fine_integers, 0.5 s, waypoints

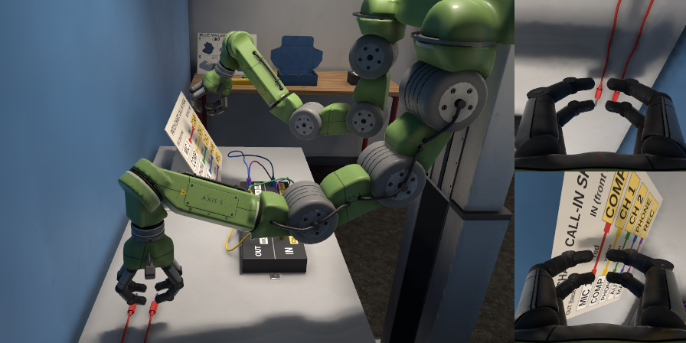R 551 -433 258, 46 -21 -87, -87 -31 -38, 15, tips 18 -16 130, 18 16 131, -18 16 130, -18 -16 131. L 613 252 81, 4 1 -100, 98 18 4, 15, tips 18 16 131, 18 -15 130, -18 -15 131, -18 15 131. Base. Camera 452 921 678, -6 -90 -43, -100 5 3
55136,-43319,25807,-23372,17689,-7689,1544,1800,-1585,13021,1842,1559,13059,-1842,1597,13038,-1842,-1580,13053,61295,25187,8054,20011,23912,494,1493,1842,1580,13054,1842,-1513,13041,-1842,-1549,13089,-1842,1546,13057,0,0,0

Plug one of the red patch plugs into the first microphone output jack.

55120,-43310,25816,-23369,17688,-7689,1520,1802,-1579,13019,1842,1541,13048,-1842,1633,13086,-1842,-1593,13063,62192,24355,5823,22375,22044,-83,1494,1842,1574,13054,1842,-1541,13114,-1842,-1516,13119,-1842,1517,13124,13,-8,-2
